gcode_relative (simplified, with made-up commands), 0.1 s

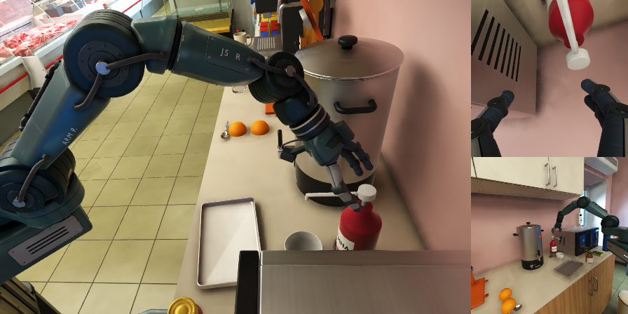R 534 -442 298, 27 -55 -79, 91 42 1, 77, tips 0 -47 122, 10 41 125, -10 46 123. Camera 178 -612 672, 44 64 -63, 76 -64 -13

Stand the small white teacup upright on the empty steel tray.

G91 G1 X-9.4 Y21.1 Z1.3 A0.2 B0.1 C-0.2 S79.0
M100 (index) 0.0 1.0 -0.3
